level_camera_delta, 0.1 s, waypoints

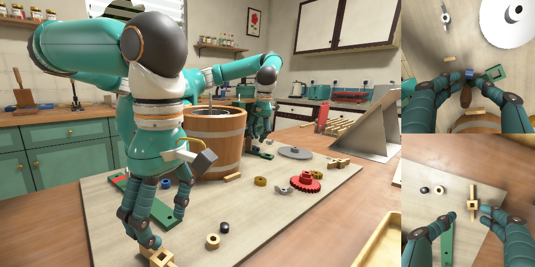R -52 201 231, 0 100 1, -57 0 -82, 42, tips 0 -30 146, 12 29 147, -12 29 147. L 230 220 718, -3 100 6, 36 7 -93, 24, tips 0 21 145, 12 -20 147, -12 -20 146. Base. Camera 296, 0 28 96, 100 0 0

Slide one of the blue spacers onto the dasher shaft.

R500500500500500500499t500500500i500500500m500500500 L499514499500500500499t500500500i500500500m500500500 B499500500
